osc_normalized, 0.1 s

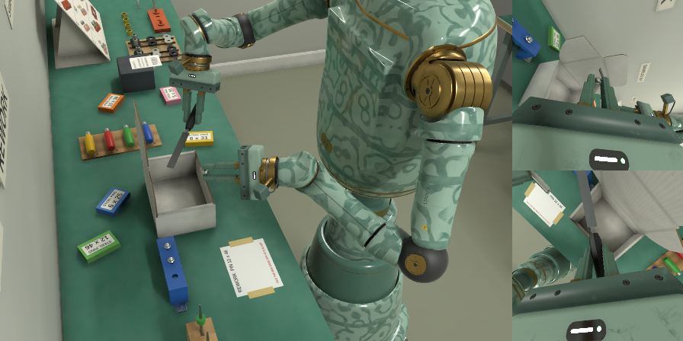R 440 -143 242, 18 30 -94, 86 -52 0, 18. L 442 40 224, 88 -44 -16, -6 -44 90, 13. Base. Camera 616 898 984, -24 -72 -65, -96 29 3

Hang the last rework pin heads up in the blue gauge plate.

[0.000, 0.000, 0.000, 0.000, 0.000, 0.000, 1.00, 0.068, 0.102, -0.077, 0.248, -0.036, -0.001, 1.00, 0.000, 0.000, 0.000]
